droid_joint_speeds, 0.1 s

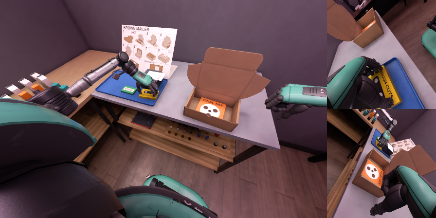R joints 69 64 -61 100 115 -61 -61, 502 -184 945, 14 18 -97, 11 98 19, 16, tips 12 2 126, 20 32 79, 6 34 78, -9 31 73, -19 32 68. L joints 47 59 -37 74 102 -81 -80, 506 357 835, 2 -1 -100, -16 99 -1, 75, tips 15 -2 124, 21 -92 126, 4 -92 125, -12 -92 122, -28 -94 108. Torso joints 237. Base. Head 26 45. Camera 128 35 1282, 54 31 -78, 44 -90 -6

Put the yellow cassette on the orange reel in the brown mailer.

[0.00, 0.00, 0.00, 0.00, 0.00, 0.00, 0.00, 0.83, 0.000, 0.000, 0.000, 0.000, 0.000, 0.000, 0.000, 0.000, 0.000, 0.000, 0.000, 0.000, 0.000, 0.000, 0.000, 0.07, 0.03, 0.01, -0.25, 0.00, -0.30, -0.43, 0.20, 0.000, 0.000, 0.000, 0.000, 0.000, 0.000, 0.000, 0.000, 0.000, 0.000, 0.000, 0.000, 0.000, 0.000, 0.000, 0.000, 0.000, 0.000, 0.00, 0.00, 0.00]
